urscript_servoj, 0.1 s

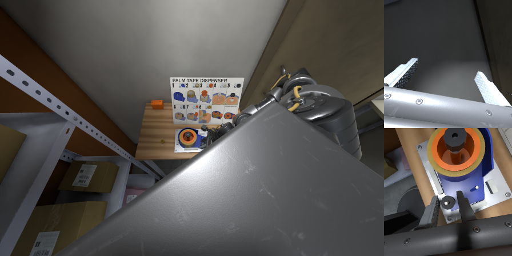R joints 39 65 -105 128 -1 -42 -122, 305 -259 58, 36 35 -87, 69 -73 0, 33. L joints 148 -10 -72 51 -39 8 93, 426 -267 1018, 45 -89 -2, -72 -35 -60, 110. Torso joints 919. Base. Head -36 60. Camera 104 -40 748, 41 -29 -87, -59 -81 0
servoj([0.6863, 1.1308, -1.8339, 2.2378, -0.0105, -0.7379, -2.1264]) # right
rq_move(179) # right
servoj([2.5831, -0.1760, -1.2635, 0.8904, -0.6834, 0.1361, 1.6236]) # left
rq_move(0) # left
set_torso([0.919])
set_base([0.000, 0.000, 0.0000])
set_head([-0.6267, 1.0456])

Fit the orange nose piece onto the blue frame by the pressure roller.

servoj([0.7790, 1.1394, -1.8164, 2.3122, -0.1494, -0.7995, -1.9717]) # right
rq_move(86) # right
servoj([2.5815, -0.1745, -1.2638, 0.8914, -0.6829, 0.1363, 1.6229]) # left
set_base([0.000, 0.000, 0.0001])
